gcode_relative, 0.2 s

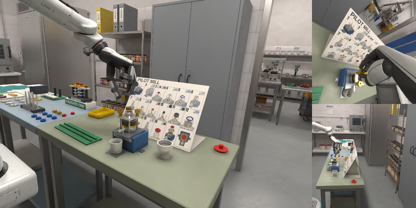R 545 -87 215, -13 -27 -96, 89 -46 1, 15, tips 21 46 176, 34 84 178, 9 81 177, -15 61 79, -31 60 72. Base. Camera 3 -631 371, 80 55 -25, 57 -82 5

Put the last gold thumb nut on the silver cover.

G91 G1 X-22.5 Y-38.6 Z3.8 A0.0 B0.1 C-5.3 S0.4
